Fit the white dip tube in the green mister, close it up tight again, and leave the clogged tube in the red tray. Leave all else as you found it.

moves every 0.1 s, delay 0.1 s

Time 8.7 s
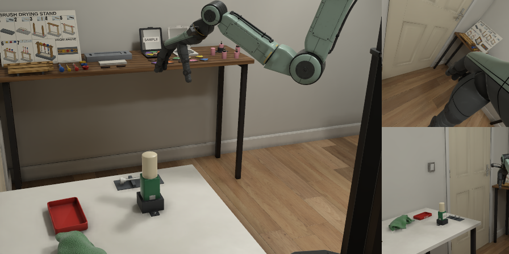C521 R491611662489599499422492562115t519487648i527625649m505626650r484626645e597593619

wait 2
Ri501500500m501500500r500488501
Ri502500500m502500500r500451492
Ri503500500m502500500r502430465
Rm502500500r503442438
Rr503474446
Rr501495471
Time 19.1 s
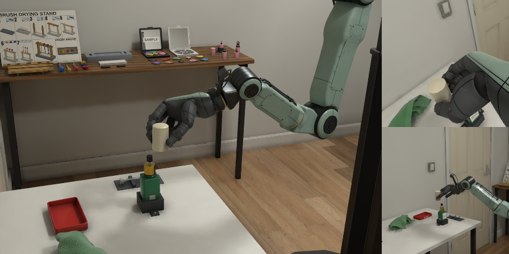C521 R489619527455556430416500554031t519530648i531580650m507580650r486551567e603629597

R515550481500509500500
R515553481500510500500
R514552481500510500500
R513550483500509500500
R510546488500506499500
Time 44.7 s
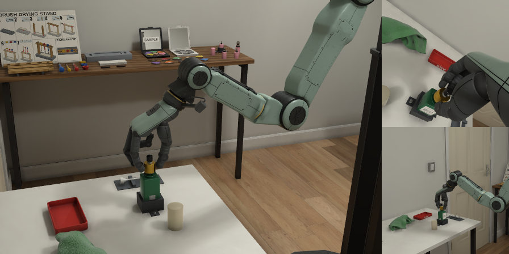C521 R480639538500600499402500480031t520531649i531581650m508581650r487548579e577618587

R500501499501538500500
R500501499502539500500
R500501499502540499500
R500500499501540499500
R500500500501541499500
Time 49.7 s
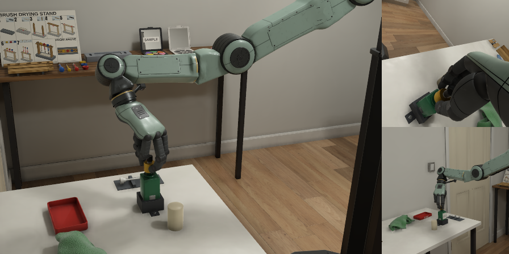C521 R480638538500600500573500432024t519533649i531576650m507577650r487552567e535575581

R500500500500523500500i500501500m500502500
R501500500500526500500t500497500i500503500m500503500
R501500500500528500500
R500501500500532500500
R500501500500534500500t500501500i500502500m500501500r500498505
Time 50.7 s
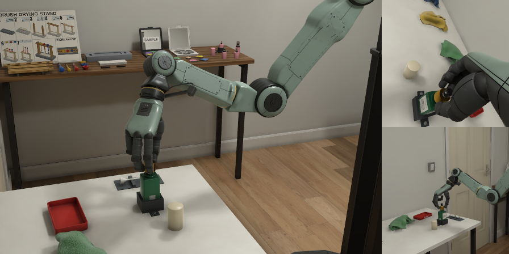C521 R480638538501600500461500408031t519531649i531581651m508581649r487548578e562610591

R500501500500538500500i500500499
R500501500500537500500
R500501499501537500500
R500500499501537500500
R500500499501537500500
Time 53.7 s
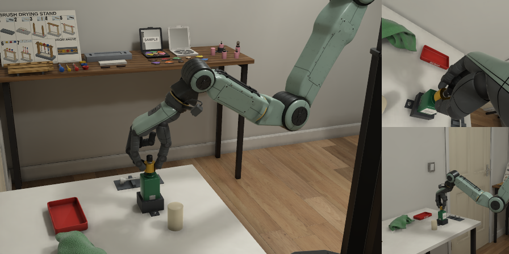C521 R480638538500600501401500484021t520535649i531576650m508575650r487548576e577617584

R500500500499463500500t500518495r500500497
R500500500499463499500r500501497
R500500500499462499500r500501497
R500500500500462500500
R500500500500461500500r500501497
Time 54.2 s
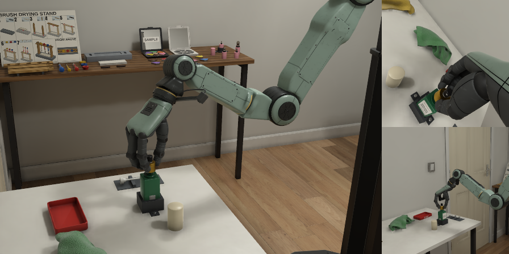C521 R480638538500600500436500423021t520535649i531575650m509576650r487549571e571616590

R500500500500460499500
R499500500500460499500
R499500500499460499500i498493497r500502498
R500500500500460499500
R500500500500462500500
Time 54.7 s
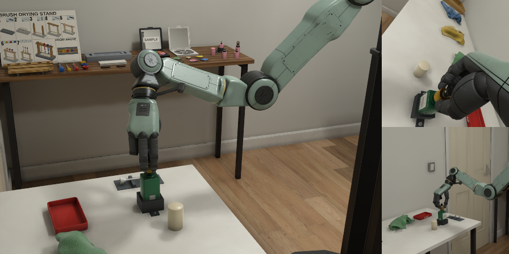C521 R480638538500600500506500400021t520535649i531575650m509575650r487551568e555604591

R500500500500466500500
R500500500500469500500
R500500500500473500500
R500500500500477500500
R500500500501480500500
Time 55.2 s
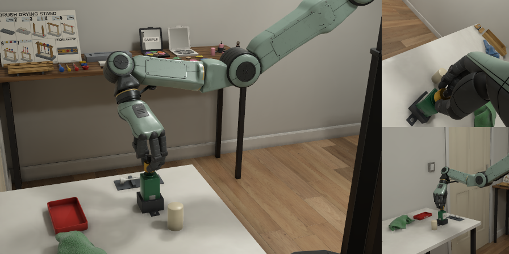C521 R480638538500600499561500421021t520535649i531575649m509575650r487552567e540586585

R500500500501480500500
R500500500500485500500
hold
hold
Rt500517495i499493498
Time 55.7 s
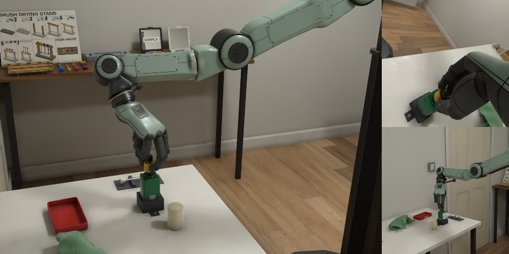C521 R480638538500600499579500438021t520535649i531575649m508575650r487552567e533571580

R500500500500502500500t500508498i500497499m500496498
R501500500500505500500t501500500i500501500m500499500
R501500500500508500500t500499500m500501500
R500500500500511500500
R500501500500517500500t500500499i500501500m500501500
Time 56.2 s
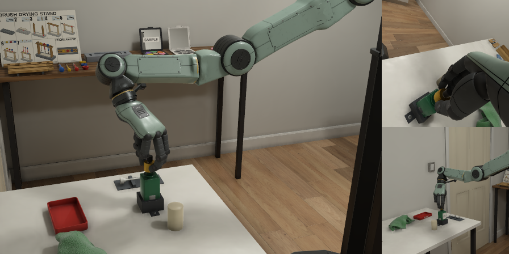C521 R480638538500600500573500431025t520533649i531577649m509577650r487552567e535576581

R500500500500523500500t500499500i500502500m500501500
R500500500500526499500t500497500i500504500m500504500
R500500500500529499500t500497500i500503500
R500500500500532500500i500501500r500499502
R501501500500534501500t501500500r500497507
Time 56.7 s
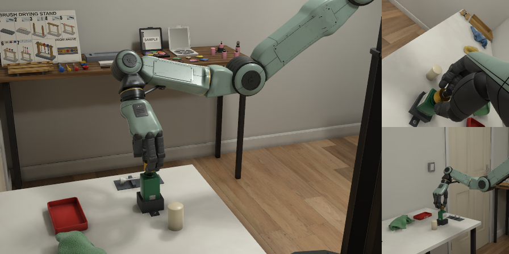C521 R480638538500600500533500406031t519530649i531580649m509581650r487552567e544592587

R501501500500537500500t500501500i500500501r500497508
R500500500500539500500r500498508
R500500500500540500500i500501500r500499506
R501500500500540500500
R500500500500539501500r500500502
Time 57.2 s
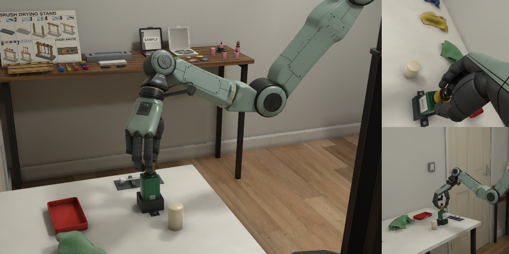C521 R480638538501600500462501408031t519530649i531581650m509581650r487548578e561609591

R500500500500538501500
R500501500500537500500
R500501499500537500500
R500501499501537500500
R500501499501537500500
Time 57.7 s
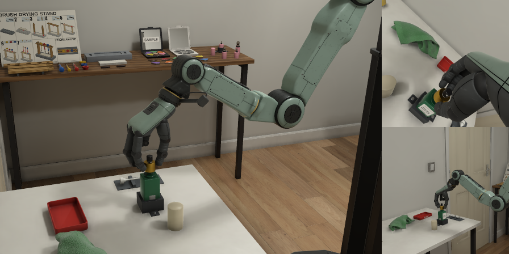C521 R480638538500600499410500456031t519530649i531581650m509581650r487548579e575617589

R500500499501538500500
R500501500501538500500
R500500499502538500500
R500500499502539499500
R500500499501540499500
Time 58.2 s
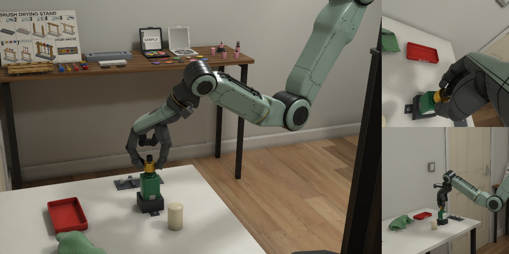C521 R480638538500600499404500526031t519530649i531581650m509581650r487548579e577616580

R500501499501541499500
R500501499501541499500
R500500500501541499500
R500499500501530499500
R500498500502513499500
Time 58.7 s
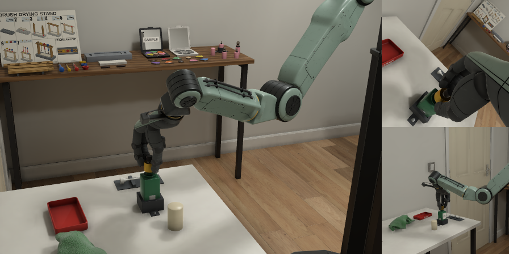C521 R480638538499600499448501585031t519531649i531581650m509581650r487548579e567604567

R501499500501503499500
hold
Rt500501500m500499500
R499500500500498500500t500504500i500497500m500495500
R499500500500496500500t500505500i500496500m500494500
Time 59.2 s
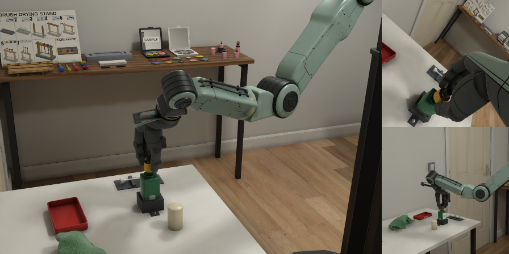C521 R480638538500600500453500588031t520531649i531581650m509581650r487548579e564600564

R500500501500493500500t500505500i500496500m500494499
R501500501500491500500t500500499i500496500m500499499
R500500500500482500500t500500499i500496500
R500500500500469500500t500504499i499500500m499497499
R500500500500461500500t500510498i499499499m499495498r500500498
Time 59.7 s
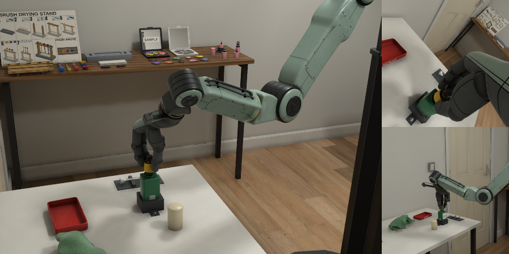C521 R480638538500600500433500574025t520533648i531576650m509577650r487548579e567605567

R501499500500459500500t501514497i499496498m499493498r500500496
R500499501499459501500t500514497i500494498
R500499501499460501500r500500496
R500499501499461500500r500500497
R499499500499461500500t499512497i499495499r500500497
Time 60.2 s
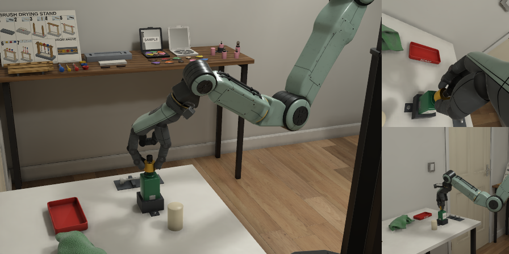C521 R480638538500600501400500507021t521535649i531576649m507576650r487548574e576616580

R499499500499462500500r500501497
R500499501499462500500
R500499500499462500500r500501497
R499499500499462500500
R499498500499462500500t498512497r500501498
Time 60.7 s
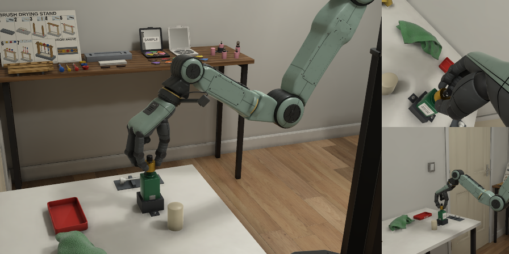C521 R480638538500600501421500439021t521535649i531576650m507576650r487550570e574617589

R499498500499461499500
R499498500500460499500r500502499
R499498500500459499500
R500498500499459499500
R499498500499459499500
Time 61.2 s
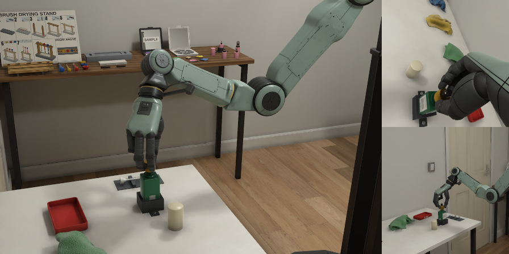C521 R480638538500600501484501401021t520535649i531576650m507576650r487552568e560608591

R499498500500460499500
R500498500500464500500
R500497499500467500500
R500497499500470499500
R500498500500475499500
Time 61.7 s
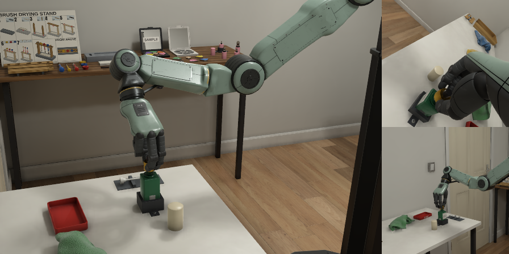C521 R480637538499600500550500413021t519535649i531576650m507576650r487552568e544591587

R500499500500478499500
R500499500501478500500
R500498499501483500500
R501499499500492500500
R500500501500498500500t500510498i499496499m501494498r500500499
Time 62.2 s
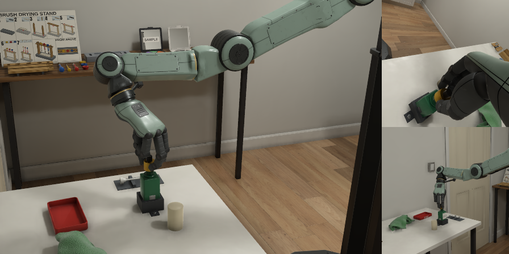C521 R480637538500600500578500438021t519535649i531576650m507576650r487552568e534572580

R500500501t500508498i499497499
hold
hold
R500496500500508500500m500495498
R500492500500515500500
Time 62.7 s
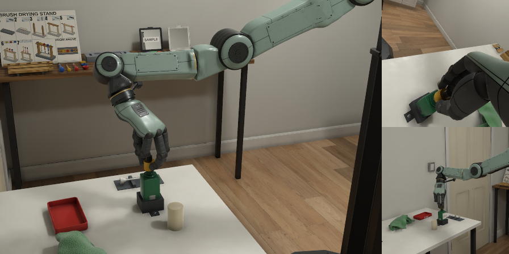C521 R480637538500600500578500437022t518535649i531576649m509576650r487552567e533571580

R501491501500518500500t501510498m500494498
R501490500500520500500t501511497i499496498
R500490500500522500500t501513497i499495499m499493497
R497489501500517500500i499495499
R493490502500509499500t501512497
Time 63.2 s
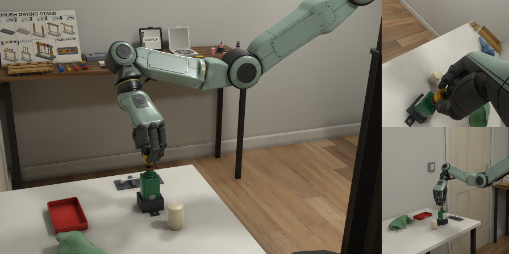C521 R480631538500600500550500414021t519535649i531576649m508576650r487552567e541586585

R488496502501507500500t501510498i499496499
R484503502501510500500t501508498i499497499m500494498
R484510502502513500500
R483515502502516500500
R482521502502520500500t500511497i499496499
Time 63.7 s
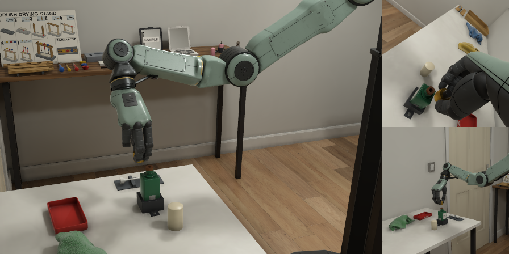C521 R472632539501600503532502405022t519535649i530576650m508576650r487552567e539585587

R481524503502524501500t501512497i499495499m500493498
R482526503501526501500
R482526503500526501500i499494498m500493497
R482526503499526502500t500512497
R483527503499526503500
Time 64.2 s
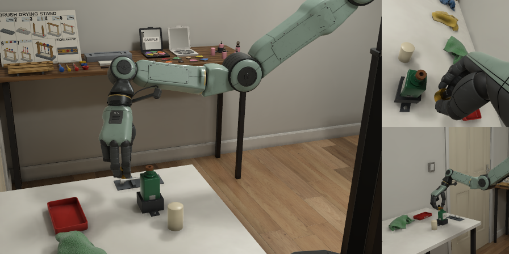C521 R462646540503600504486505401021t519535649i530576650m508576650r487552567e542590589

R485526503499523503500
R488524502498519502500
R492525501498516502500
R496525501498512502500
R499520500499507502500
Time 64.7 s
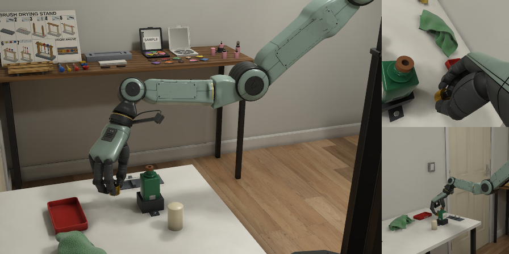C521 R455660542502600500451501413021t519535649i530575649m508576650r487552567e548597591

R500514500
R500510500t500510498i500496499m500494498
R500508500t500508498i500497499m501495498
R500505500
hold
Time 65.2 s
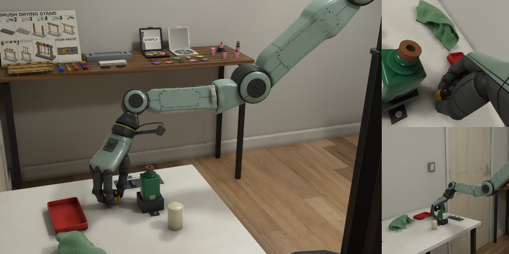C521 R455666542500600500447500415022t519534649i531575649m508576650r487552567e549599591

Rt500510497
Rt501511497i499496499m499494498
Rt500510498m499495499
R501502500500502500500t500504500i500499500m500498500
R500501500500505500500t500499500i500501500m501500500
Rm501501500
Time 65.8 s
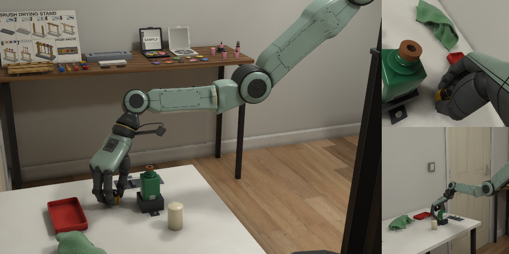C521 R455666542500600499446499416022t519534649i531576649m508576650r487552567e550600591

R501501500500502499500t500499500i500501500
Rt500499500i500501500m500501500
R500499500500501500500t500497500i500503500m500503500
R500493500t500494500i500507500m500508499r500499503
R500485500t501492500i500510501m500511500r500498506
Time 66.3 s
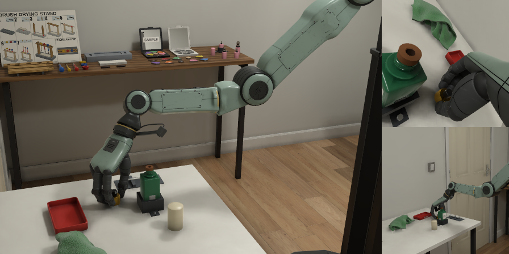C521 R455666542500600499442500418027t519532649i531578649m509578650r487552567e551601591

R500478500t501490500i500512501m499511500r500499506
R500474500t500490500i500512500m499510500r500499507
R500477500m500507500r500499506
R500483500t500496500m500504500r500498505
R500491500r500499503
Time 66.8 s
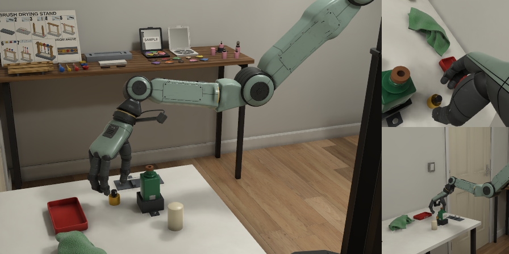C521 R455655541500600499442499419057t519518649i531595650m508594650r487549577e552601591

hold
hold
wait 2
Rt500497500i499504501m500496498
Rt500489501i496513502m498480488
Rt500479501i494521501m498463467
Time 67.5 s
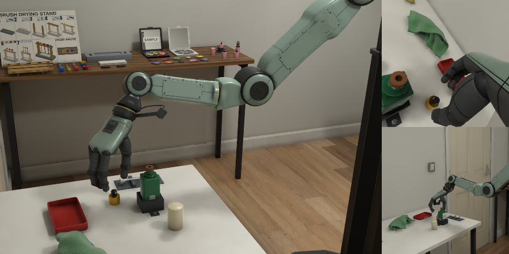C521 R455653541500600499442500419061t519515649i530599650m508592648r487548579e551601591

Rt500475499i493523498m500464449
Rt500482497i492515496m501480457
Ri497507498m501496476
Ri497502499m501500491
hold
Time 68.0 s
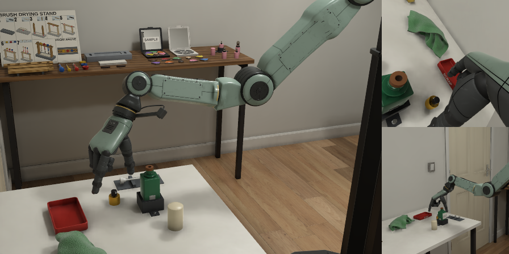C521 R455653541500600499442500419082t519488647i521625648m508553592r487548579e551601591

hold
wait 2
R510494497504499504500t500508502i500492502
R521488493509498508500t500512502i500489502
R528485489512497511500t500514501i500487501
R530484488513497512500t500511500i500489500
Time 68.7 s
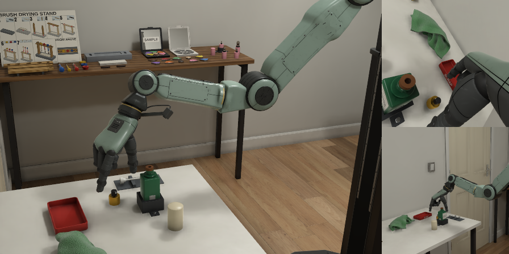C521 R459650541494600506443501418072t519494649i519618650m508553589r487548579e557605590

R531485489514497514500t500509500i500490500
R533484489515497518500t500509500i500490500
R537482487516497521500t500510500i500490500
R539481487515498523500t500501500i500499500
R539482488513499524500i500501500
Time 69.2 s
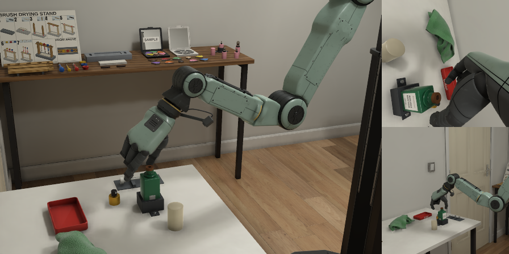C521 R475641535464588529446506416046t519511649i519600650m508553589r487548579e578618585

R535484489509500521500t500500499i500498500
R526488493506500516500t500503500
R511498499504500510500t500505500
R500506503503500506500i500498500
R497505503t500500499i500499500
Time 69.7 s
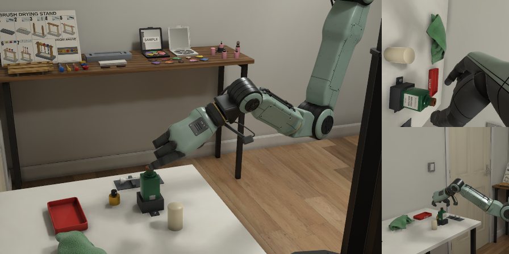C521 R489633532437566541446500416043t519513649i519597650m508553589r487548579e598626588

Rt500500499
Rt500501500
hold
R498502501t500503501i500498500
R492507505t500506500i500494500
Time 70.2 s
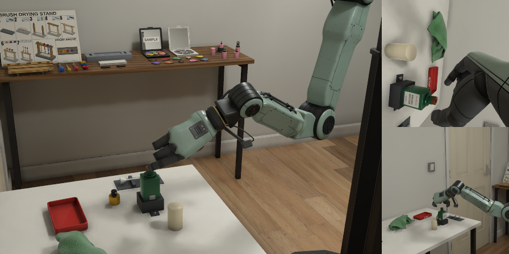C521 R489634533436564542446500416041t519515648i520596650m508553589r487548579e599626589

R488512508t500509500i500491500
R487514509t500510500i500489500
R488513508t500510500i501489500
R491509506t500510500i501489500
R494505504t500510500i501489500
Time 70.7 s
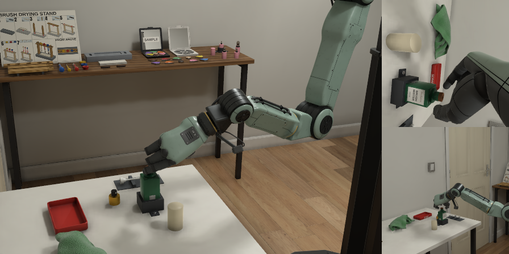C521 R483640536436564542445500416023t519526649i520584650m508553589r487548579e597626590

R497503502t500510500i501489500
Rt500511500i501494500
Rt500500499i500496498
Rt501503498i502492497m500500498r500500498
Rt501508496i502486495m500500496r500500496
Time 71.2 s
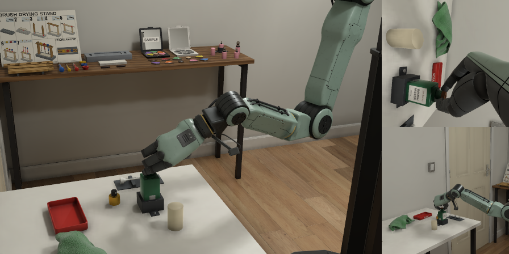C521 R481642537436564542446500416006t519538649i521574651m508553589r487548579e597626590

Rt501511496i502485495
Rt501511497i502484495m500500496r500500496
Rm500500496r500500497
Rm500500496r500500497
Rm500500496r500501497
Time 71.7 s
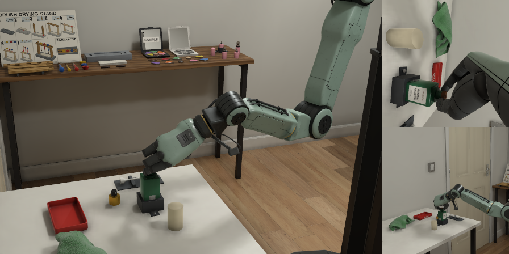C521 R481642537436564542446500416004t519539647i521573650m508553584r487549574e597626590

Rm500500496r500501497
hold
R501498501m500500497r500501497
R501493501
R501485501m500501497r500501498
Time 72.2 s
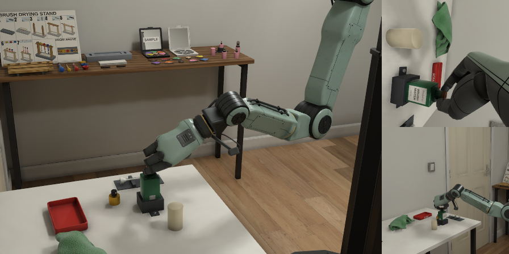C521 R481641537436564542446500416004t519539647i521573650m508553578r487550570e597626590

R501476501
R500468500
R499462500
R499459500
R500460500499501499500
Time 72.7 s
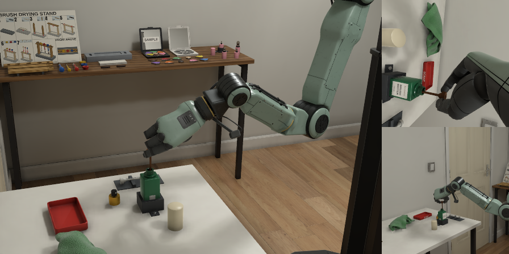C521 R481627537435564542446500416005t520538648i521571650m508554575r487551568e593625588

R499464500497501498500
R495471500494502496500
R489479500492502493500
R483488500490503492500
R477496500488504491500
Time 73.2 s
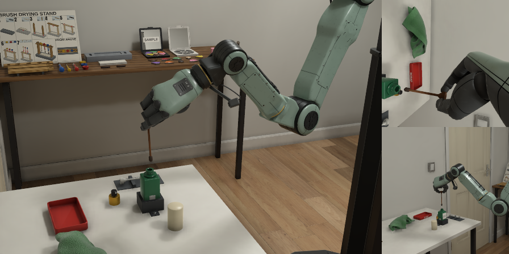C521 R479610537440571537444496417005t519538648i521571650m508554575r487551568e583619582

R472502500484505489500
R467504500481506487500
R465505501479508485500
R466505501479509485500t502513497i502487496r499501500
R467506500479510485500
